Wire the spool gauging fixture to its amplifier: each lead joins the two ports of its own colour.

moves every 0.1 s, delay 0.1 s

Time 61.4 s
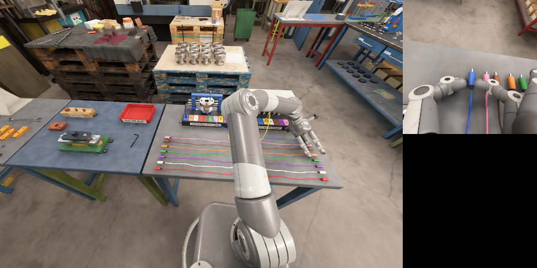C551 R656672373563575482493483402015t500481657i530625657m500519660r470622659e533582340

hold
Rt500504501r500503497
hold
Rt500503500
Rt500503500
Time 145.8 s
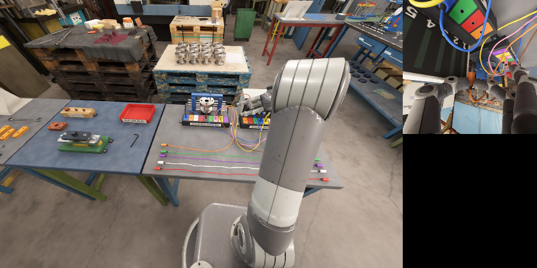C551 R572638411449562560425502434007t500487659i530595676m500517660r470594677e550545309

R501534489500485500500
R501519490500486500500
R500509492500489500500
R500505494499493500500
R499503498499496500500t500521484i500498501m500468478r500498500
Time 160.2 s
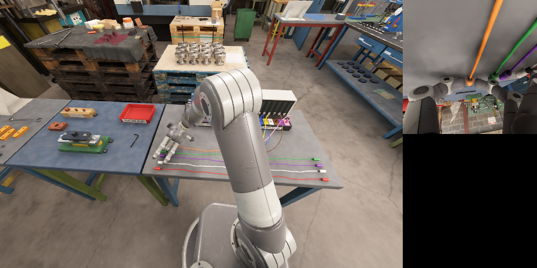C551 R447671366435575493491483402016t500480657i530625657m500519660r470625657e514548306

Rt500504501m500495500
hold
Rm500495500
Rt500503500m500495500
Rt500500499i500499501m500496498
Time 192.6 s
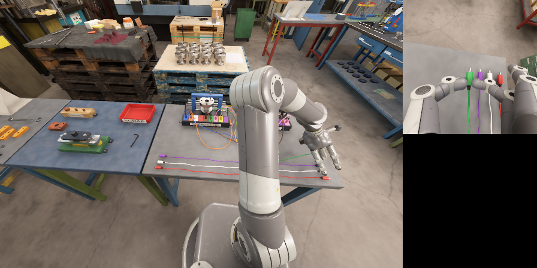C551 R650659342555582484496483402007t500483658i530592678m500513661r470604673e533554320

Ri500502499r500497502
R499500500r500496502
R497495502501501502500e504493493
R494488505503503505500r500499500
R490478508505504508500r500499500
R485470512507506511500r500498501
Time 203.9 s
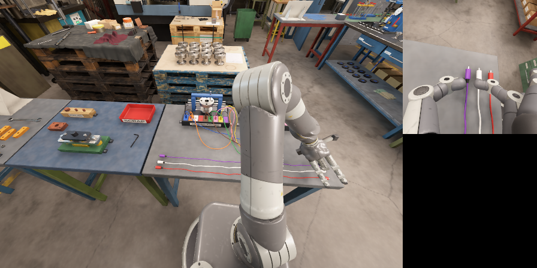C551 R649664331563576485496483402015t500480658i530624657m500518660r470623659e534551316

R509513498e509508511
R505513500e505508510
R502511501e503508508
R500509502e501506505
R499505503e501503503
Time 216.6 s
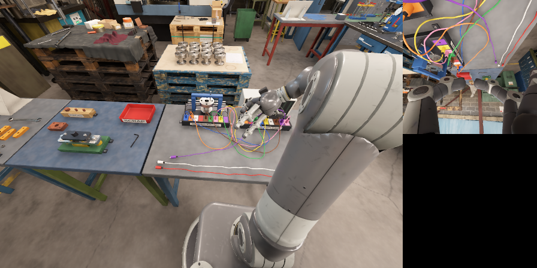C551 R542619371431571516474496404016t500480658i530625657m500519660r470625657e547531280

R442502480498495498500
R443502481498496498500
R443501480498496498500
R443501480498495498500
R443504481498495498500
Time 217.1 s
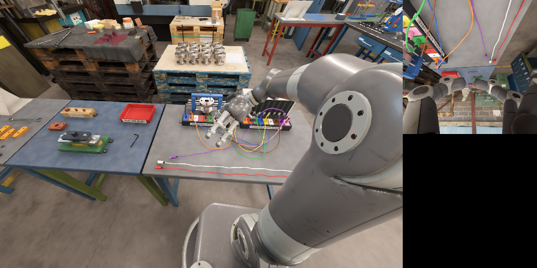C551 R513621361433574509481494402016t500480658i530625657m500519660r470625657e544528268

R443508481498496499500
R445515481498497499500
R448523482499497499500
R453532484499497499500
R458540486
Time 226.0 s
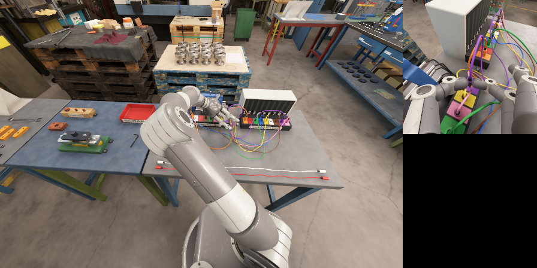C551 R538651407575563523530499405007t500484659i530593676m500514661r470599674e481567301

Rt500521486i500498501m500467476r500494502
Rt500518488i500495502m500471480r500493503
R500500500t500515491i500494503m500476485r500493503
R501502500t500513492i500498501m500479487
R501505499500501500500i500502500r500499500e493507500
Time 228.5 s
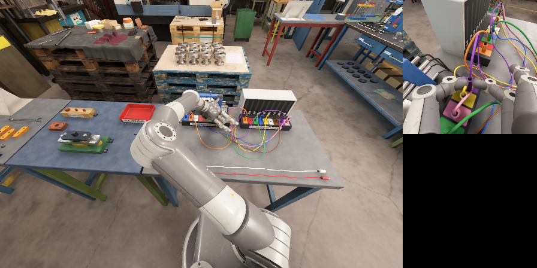C551 R538656407575562523529500404007t500484659i530595676m500514661r470594677e471579300

R500509499e495509500
R500510499e495509500
hold
hold
hold
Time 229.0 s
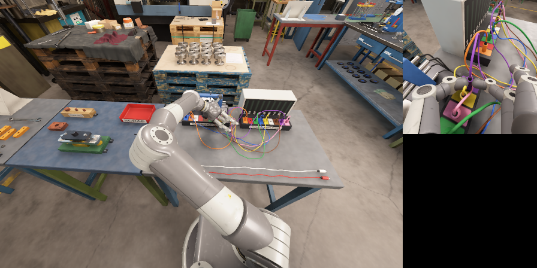C551 R539656407575562523529500404007t500484659i530595676m500514661r470594677e469582300

R499510499
R499511499e495509500
R500511499e493512500
R500508499e494511500
hold
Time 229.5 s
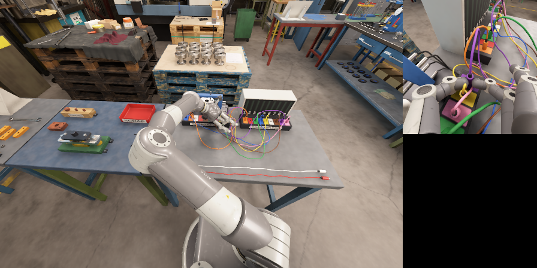C551 R538658407575562523529500404006t500484659i530595676m500514661r470594677e467586299

hold
hold
R500503499t500523483i500502499m500465473r500503498
R500502499500501500500t500512491i500514492m500479486r500515492e497506499
R500501500t500499497i500517491m500498496r500524486e496508500
R500501500500500500500t500494499i500522486m500506499r500521486e496507499
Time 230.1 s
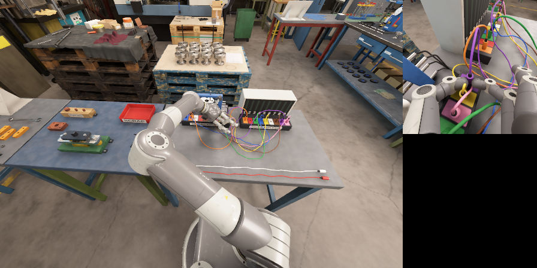C551 R538658407575562522528500404007t500483659i530606670m500513661r470608670e466587299

R500500500t500494499i500518487m500507499r500515489e497504498
R500499500500498500500t500494500i500512490m500507501r500509492
R502498501499493501500t500495499m500503500r500506495
R505498501499487502500
R506497500499486502500m500499500r500504496
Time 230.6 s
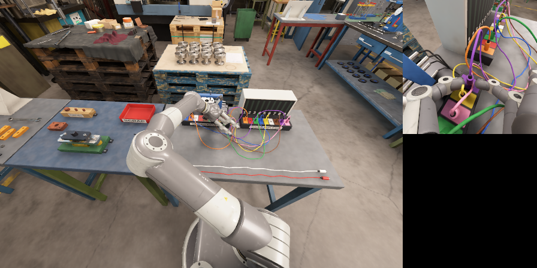C551 R539658407571564530539499408021t500477657i530624657m500520660r470622659e466583296

R505497500499489502500r500503497
R502499501500494501500t500501501r500503497
Rt500502501
Rr500504496
R501500500500500500500
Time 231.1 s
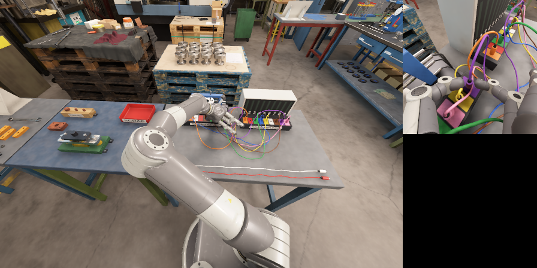C551 R540657408567565537548500412019t500477658i530624657m500519660r470622659e468578294

R501500500t500501500
hold
hold
Rt500504500m500496500r500503498
R501500500t500505500m500495500
R502500500m500495500
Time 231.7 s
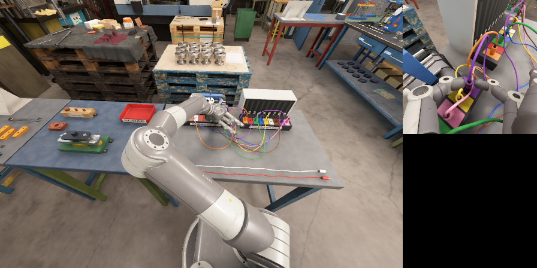C551 R540657408567565537548500412015t500479658i530624657m500518660r470623658e468578294

R502500500t500499500m500499500
R502500500501500500500t500508495i500497503m500486492r500497502
Rt500516490i500495504m500474482r500493506
Rt500523485i500492506m500466474r500492506
R500500500i500492506r500492506
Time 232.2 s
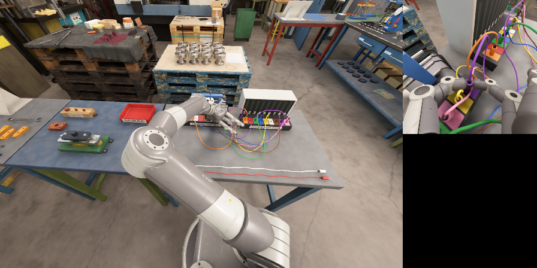C551 R541657408567564537548500412008t500483656i530619661m500513659r470619662e467578294

R499500500i500492506r500492506
R498500499i500492505m500467475r500492505
Rt500522486i500492505r500492505
R499502499i500492505m500466475r500492505
R499504500i500493504r500492505
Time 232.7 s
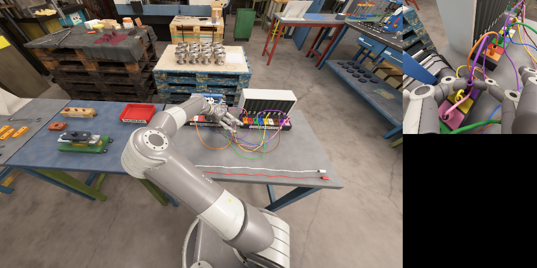C551 R541657408567564537548500412007t500483656i530607669m500514659r470607670e467578293

R499505500i500493504r500492504
R499507499i500494504r500492504
R499508499i500495503r500493503
R499510499i500494503
R499511499499500500500
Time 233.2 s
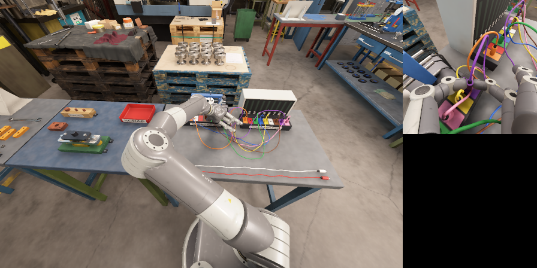C551 R541658408567564538549501413007t500483656i530598674m500514659r470595675e467579294

R499512499
R499513499
R499514499
R499515499
R500512499
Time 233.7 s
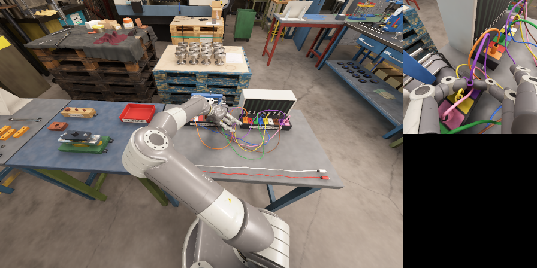C551 R541659408567564538549501413008t500483656i530596675m500514658r470595676e467579295

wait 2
R500509499t500519489i500502499m500468479r500503499
R500506500t500511495i500512494m500481490r500514493
R500504500t500500501i500519489m500498499r500519490
R501503500t500496502i500522486m500504502r500522486
R501502500t500496502i500519487m500505502r500517487
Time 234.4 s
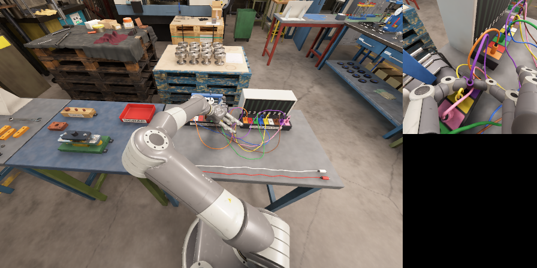C551 R541659408566565537549500413011t500482657i530613666m500516659r470614666e467579294

R500500499i500511492m500504501r500511491
R496494498t500497501i500505496
R493488496t500498501m500501500
R493481496m500499500
R494475496
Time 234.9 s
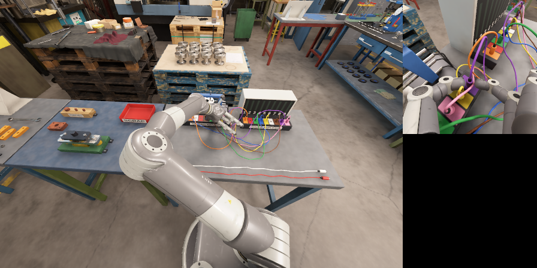C551 R539655407567565537549500413018t500478659i530624657m500519660r470625657e467578292

R496468498t500501500
R500461500t500501499
R502451501t500502499e514475492
R502444500500501501500
R494444494498503506500
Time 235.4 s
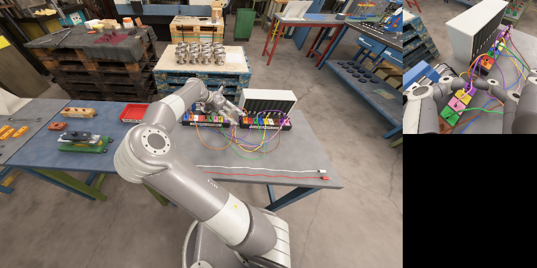C551 R538630406566565537548501412016t500479658i530624657m500518660r470625657e473565286

R483452486496505512500
R473471479495507517500
R465490473493508521500
R462500471493509523500
R462503470493510523500
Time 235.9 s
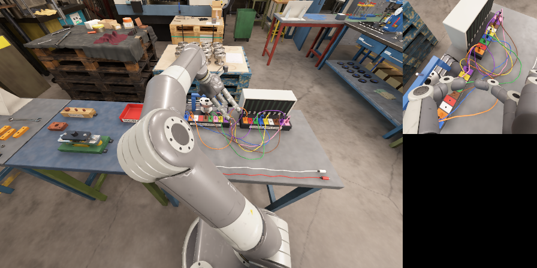C551 R525617395548584524538505408016t500479658i530624657m500518660r470625657e483553281

R461504470492509523500
R460504470492509524500
R462504470492509524500
R462504469492509524500
R461504470492509524500
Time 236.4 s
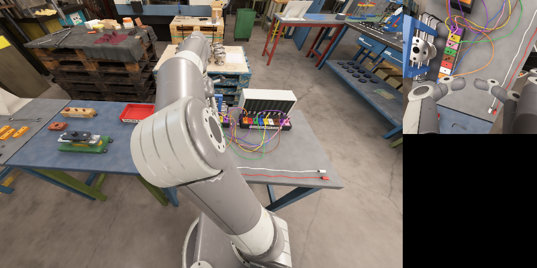C551 R501618377507600506517505402016t500479658i530624657m500518660r470625657e496542274

R461505469492509524500
R462505469492509524500
R462505469492509524500
R461508468492509524500
R460512467493509523500
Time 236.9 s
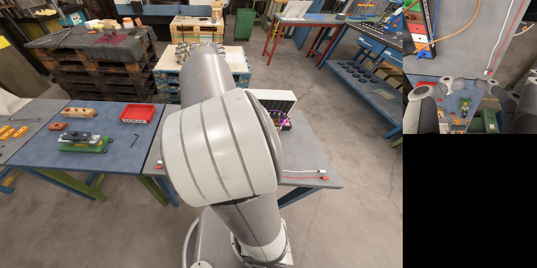C551 R479621360463593495500495400016t500479658i530624657m500518660r470625657e507535267

R459521466493509521500
R460530467494508519500
R463540471495506515500
R468546474497504510500
R474549479499502506500
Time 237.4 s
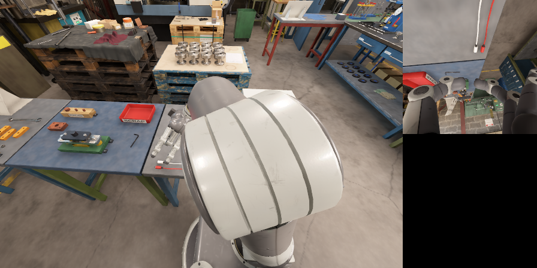C551 R457638344437577493491483402016t500479658i530624657m500518660r470625657e508534264

R480548482
R485542486
R489534490
R493523494
R497513496
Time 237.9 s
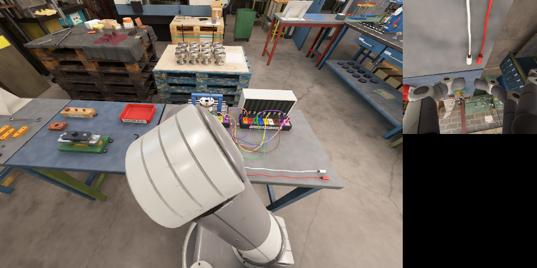C551 R449657337435575493490483402016t500479658i530624657m500518660r470625657e495541267

R499506498
hold
R500500500
hold
hold
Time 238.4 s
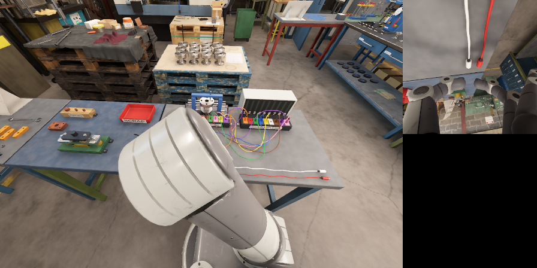C551 R449659337435575493490483402016t500479658i530624657m500518660r470625657e494541267

hold
R499504500
R499508499499501500500
R498511498
R498512498
R498514499
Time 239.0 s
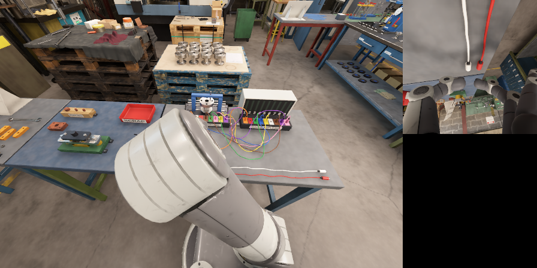C551 R448662336435575493489482402016t500479658i530624657m500518660r470625657e491543269

R498515499
R499515500
R500512501
R501509502
R501507502
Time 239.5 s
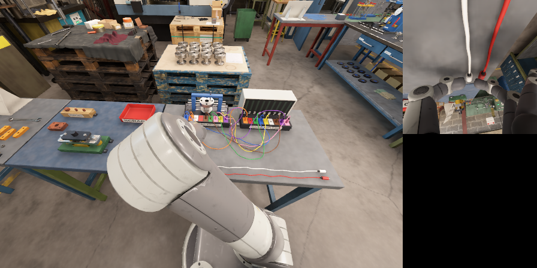C551 R448669336435575493489482402016t500479658i530624657m500518660r470625657e487547272

R500505502
R500503502
hold
Rt500499501
Rt500498501
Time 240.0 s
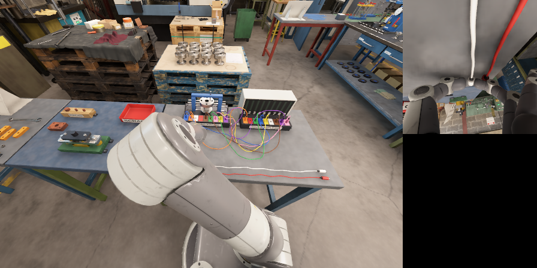C551 R448671337435575493489482402014t500481657i530624657m500518660r470625657e485549273

hold
Rt500502501m500496501
Rt500504501
Rm500501500
R500502500t500504500m500502500
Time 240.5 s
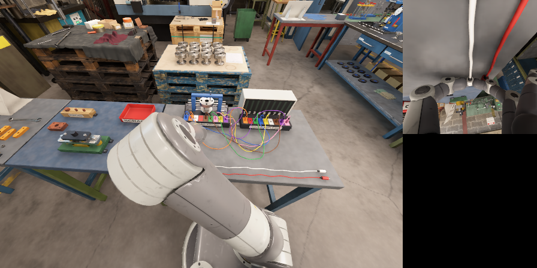C551 R448671337435575493489482402009t500483658i530624657m500515660r470625657e485549273

Rt500499500m500498499
R500501499t500506495i500498501m500484492r500496503
Rt500514490i500495504m500472482r500493506
Rt500521485i500492507m500465474r500493506
Ri500493505r500492506
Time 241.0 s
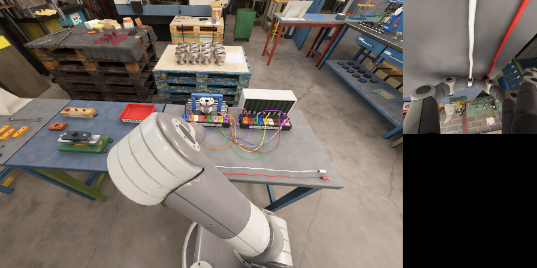C551 R448672337435575493489482402008t500484657i530616664m500515660r470619662e485549273

R500500500t500522485i500494504r500492506
R500498500i500495504m500465473r500492506
R501493500i500492505r500492505
R503488499t500520486i500492505m500468476r500492505
R505484499t500517489i500492505m500473481r500492505
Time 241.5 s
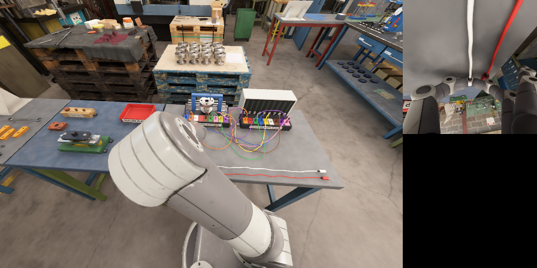C551 R448669337435575493489482402007t500484658i530605671m500514661r470607670e487547272

R507481499t500514491i500492505m500477485r500492505e513490492
R508481500t500510493i500494503m500482489r500491504
R507483499i500499500r500494503
R506488499
R504493499i500501499r500497501
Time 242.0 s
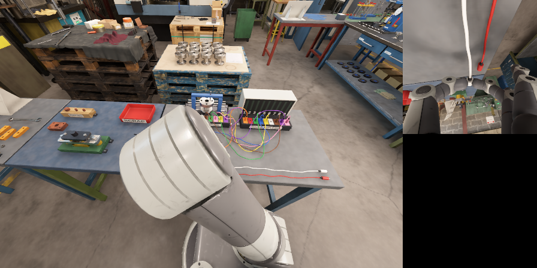C551 R452660337435575494489482402007t500484658i530599675m500514661r470597676e495541268

R502497500
Ri500498501r500499500
hold
Ri500498501
R500499501
R502494503501499498500
R504488506501498495500
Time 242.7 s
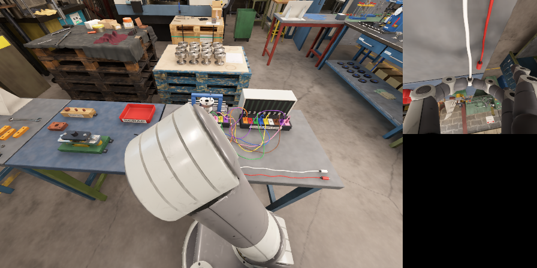C551 R453658337435576493490482402007t500484658i530597676m500514661r470594676e496540267

R507478510502496491500
R510470514504495487500
R513460519505494483500t500512493i500499500m500480487e505495484
R515453524506493480500t500514491m500477484e498500487
R516454528506492478500t500516489i500499500m500474481
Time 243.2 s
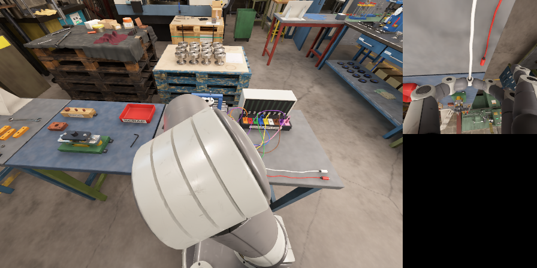C551 R458645344451587494494490401007t500484658i530597676m500514661r470594676e500537262

R517458530506491477500t500518488i500499500m500471479
R517464534506491477500t500520486m500468475
R517472537506492477500t500522484i500499500m500465472
R517481541507492476500
R517488544507491476500t500524483m500464471
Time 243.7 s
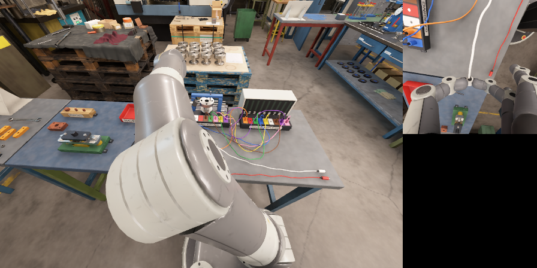C551 R469623363496600502510502401007t500484658i530595676m500514661r470595676e488545267

R517493546506491477500
R518495548507492477500
R518496547507492477500
R518497546507491477500
R518497547507491477500
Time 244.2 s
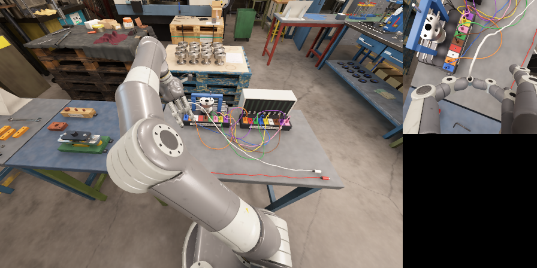C551 R480619389537591516528505404007t500484658i530594676m500514661r470595676e475561283

R518499547507491478500
R518507546507491478500
R518519543507491479500
R512537530506494485500
R506552515504497492500
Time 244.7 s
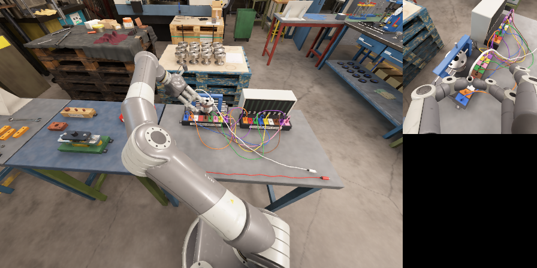C551 R490623413566568533544501410007t500484658i530594676m500514661r470595676e467581295

R502556502502501496500
R499552494501504499500
R498539489500508500500
R499523487500511501500
R500512490500509501500
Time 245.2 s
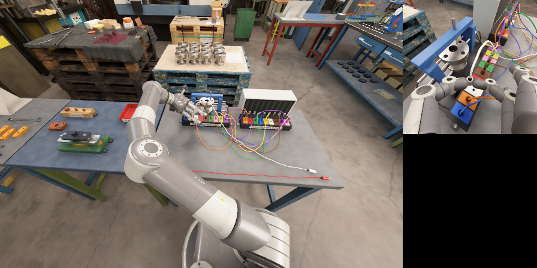C551 R491648412572563529537501407007t500484658i530594676m500514661r470595676e462594297

R500506494500505500500
R500502497500503500500t500522484i500499501m500465472r500499500
Rt500519487i500496502m500469477r500496502
Rt500517490i500492503m500472482r500492503
R500500500t500513492m500477486
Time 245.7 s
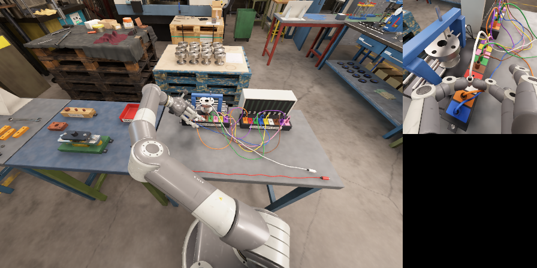C551 R491651410574563523529501404007t500484658i530592677m500514661r470592677e461596298

Rt500512493i500499501m500480488r500499500
R500503500i500503499m500479487r500503499
R500505500i500505498r500505498
R500506500
R500506500
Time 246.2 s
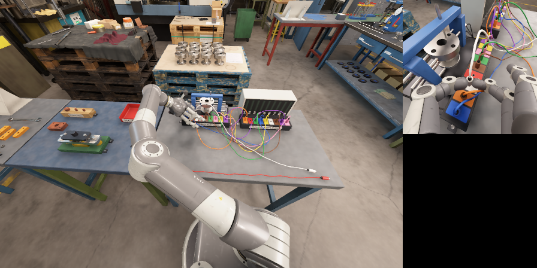C551 R491652410574563523529501404007t500484659i530591678m500514661r470591678e461597298

R500506500i500502499r500502499
R500505500
R501504500
R501504500
R500504500
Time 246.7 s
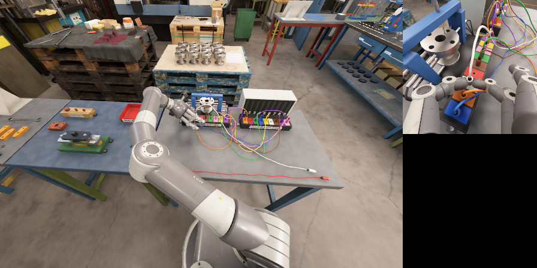C551 R491655410574563523529501404007t500484659i530594676m500514661r470593677e461598298

R500504500t500514491i500501500m500478486r500501500
Rt500516490m500474483
R500503500t500518488m500471480
Rt500520486m500468476
R500503500t500522484m500465473
